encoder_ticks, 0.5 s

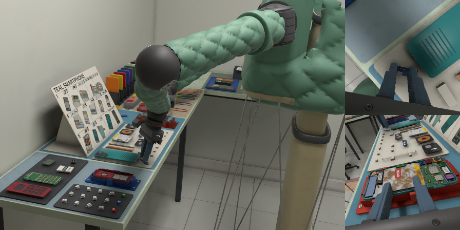R joints 39 62 -79 107 146 -38 74, 567 -189 46, -1 94 -33, 100 1 0, 35. L joints 78 61 -123 131 41 -71 126, 494 306 33, 19 15 -97, 64 -77 1, 19. Torso joints 831. Base. Camera 93 1714 723, 20 -92 -33, -97 -23 7
2493,2759,1154,3267,3714,1616,2887,35,2939,2741,646,3542,2510,1242,3483,19,831,0,0,2048

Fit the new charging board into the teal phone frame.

2497,2758,1147,3265,3704,1620,2896,35,2930,2737,647,3531,2518,1254,3477,19,830,0,0,2048
